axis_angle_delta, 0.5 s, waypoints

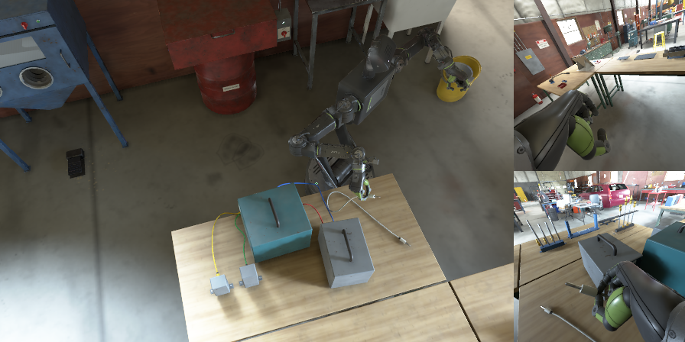R 405 -490 253, 63 6 -77, 9 -100 -1, 0, tips 16 35 106, 19 53 109, 7 45 63, -10 43 56, -22 42 51. L 406 298 335, 34 -24 -91, -91 -32 -25, 15, tips 17 -26 107, 17 -68 108, 6 -43 75, -10 -40 67, -21 -39 59. Base. Camera 689 -1428 2040, -38 33 -86, 73 68 -6

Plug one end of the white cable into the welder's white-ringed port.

right position: -0.8 0.0 0.3; rotation: 0.04 -1.00 -0.04 0.3; gripper: 0.0; thumb: 0.2 1.0 -0.5; index: 0.2 -0.9 -0.6; middle: 0.0 0.0 0.0; ring: 0.0 0.0 0.0; little: 0.0 0.0 0.0
left position: -0.8 0.0 0.3; rotation: -0.04 -1.00 0.00 0.4; thumb: 0.0 0.0 0.0; index: 0.0 0.0 0.0; middle: 0.0 0.0 0.0; ring: 0.0 0.0 0.0; little: 0.0 0.0 0.0
base: -10.3 2.1 -5.9
